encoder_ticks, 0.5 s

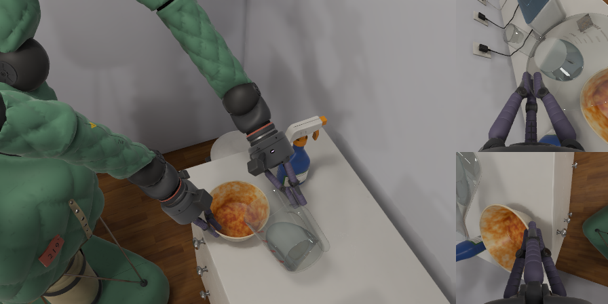R joints -39 29 63 74 -102 30 152, 474 151 53, 54 10 -83, -27 -92 -29, 7. L joints 20 2 64 71 91 27 14, 636 226 176, 72 -43 -55, -66 -66 -36, 7. Torso joints 177. Camera 669 -228 880, -24 57 -78, 92 40 1
1604,2380,2765,2889,891,2390,3776,7,2278,2075,2776,2861,3083,2352,2212,7,177

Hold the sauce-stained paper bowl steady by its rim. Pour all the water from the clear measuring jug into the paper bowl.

1605,2383,2765,2887,891,2390,3775,0,2299,2037,2840,2840,3145,2406,2135,0,177
